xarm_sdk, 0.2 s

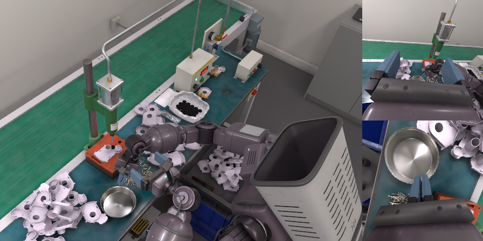R 785 226 103, -3 54 -84, 86 44 25, 3. L 600 313 472, 99 -13 -7, -14 -99 -4, 94. Camera 219 859 1427, 31 -60 -73, -82 -57 11
right.set_servo_cartesian([784.8, 225.9, 103.1, 163.1, -28.9, 125.2])
right.set_gripper_position(31)
left.set_servo_cartesian([600.2, 312.6, 471.6, -147.8, -85.3, -39.9])
left.set_gripper_position(850)

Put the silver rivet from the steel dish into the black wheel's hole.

right.set_servo_cartesian([786.8, 192.0, 117.2, 160.3, -17.3, 137.3])
right.set_gripper_position(0)
left.set_servo_cartesian([600.2, 312.3, 471.8, -147.9, -85.3, -39.8])
